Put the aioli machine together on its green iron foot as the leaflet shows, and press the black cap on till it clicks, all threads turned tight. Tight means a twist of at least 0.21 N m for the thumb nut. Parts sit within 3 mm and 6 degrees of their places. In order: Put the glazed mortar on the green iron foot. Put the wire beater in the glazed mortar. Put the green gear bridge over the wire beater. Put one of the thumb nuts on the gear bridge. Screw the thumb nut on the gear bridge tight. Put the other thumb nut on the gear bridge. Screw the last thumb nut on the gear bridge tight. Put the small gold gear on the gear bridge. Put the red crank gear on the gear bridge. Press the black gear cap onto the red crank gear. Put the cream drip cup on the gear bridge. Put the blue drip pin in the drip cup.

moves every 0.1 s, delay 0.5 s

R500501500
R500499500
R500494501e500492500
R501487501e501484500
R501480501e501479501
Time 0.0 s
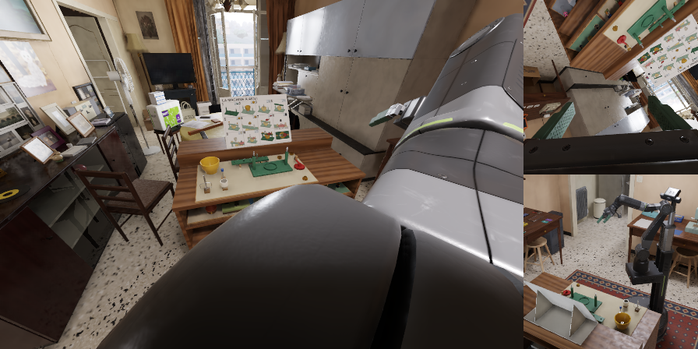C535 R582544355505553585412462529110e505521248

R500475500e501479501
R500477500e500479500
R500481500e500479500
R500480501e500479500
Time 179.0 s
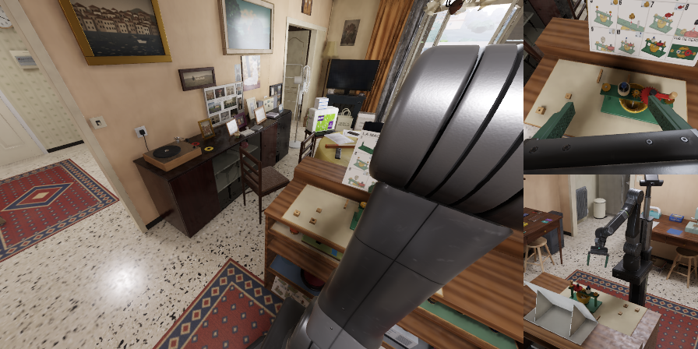C535 R610603367520572566596500471110e535514279

done
